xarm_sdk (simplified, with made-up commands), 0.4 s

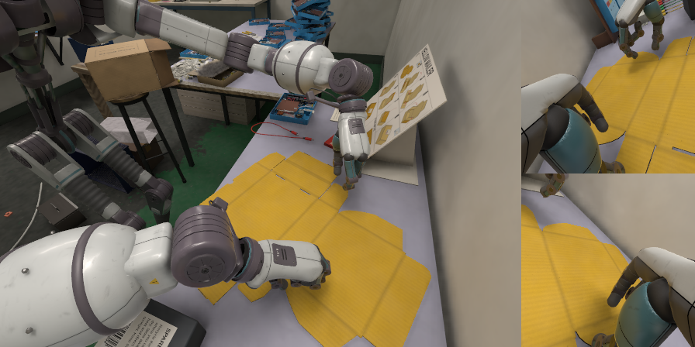R 847 -219 40, 13 4 -99, 91 39 14, 26, tips 22 26 151, 23 89 148, 9 56 79. L 892 70 76, 2 -10 -99, -43 90 -10, 29, tips 22 -24 152, 23 -91 148, 9 -56 78. Base. Camera 865 -412 533, -29 66 -70, 93 36 -5
right.set_servo_cartesian([847.5, -218.7, 39.7, 171.9, 0.7, 113.1])
right.set_gripper_position(183)
right.move_thumb(22.5, 26.1, 151.2)
right.move_index(23.2, 88.7, 148.2)
right.move_middle(8.6, 55.5, 78.8)
left.set_servo_cartesian([891.6, 70.2, 75.5, -174.1, -1.2, -154.5])
left.set_gripper_position(207)
left.move_thumb(22.2, -24.1, 151.9)
left.move_index(23.0, -90.9, 147.6)
left.move_middle(8.8, -56.0, 78.4)
base.move(0.0, 0.0, 0.0)

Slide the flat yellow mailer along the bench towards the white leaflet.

right.set_servo_cartesian([847.5, -218.9, 39.7, 171.8, 0.6, 113.1])
right.set_gripper_position(182)
right.move_thumb(22.5, 26.2, 151.2)
right.move_index(23.2, 88.5, 148.1)
right.move_middle(8.6, 55.2, 79.1)
left.set_servo_cartesian([939.7, 26.3, 48.2, -171.8, -0.3, -155.9])
left.set_gripper_position(206)
left.move_thumb(22.2, -24.4, 151.9)
left.move_middle(8.9, -55.2, 79.1)
